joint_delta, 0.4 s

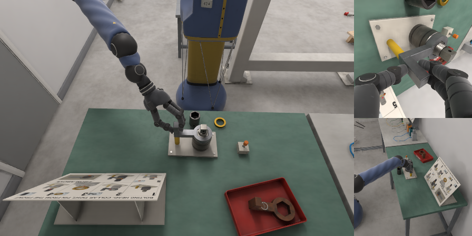R joints 109 48 -112 96 -36 13 62, 951 -185 996, 42 55 -72, -3 80 60, 23, tips 0 -21 175, 15 19 178, -15 29 178. Torso joints 595. Base. Camera 1331 -135 1634, -56 -6 -83, -7 100 -2

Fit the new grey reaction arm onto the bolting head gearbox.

R498500501499502501500507t500496500i500504500m500504500 B500500500
